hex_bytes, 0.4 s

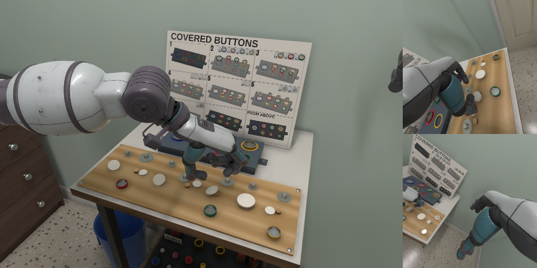R 272 160 307, 0 100 0, 34 0 94, 119, tips 21 -14 152, 30 130 154, 6 130 155. L 28 436 474, 5 100 6, -99 6 -14, 20, tips 24 -30 133, 25 -87 135, 9 -54 93. Camera 486, 0 55 83, 100 1 0

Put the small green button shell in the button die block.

8007FF800800800800000800800800800800800800800800A448E58ED7F4864706D46800800800800800800800800800
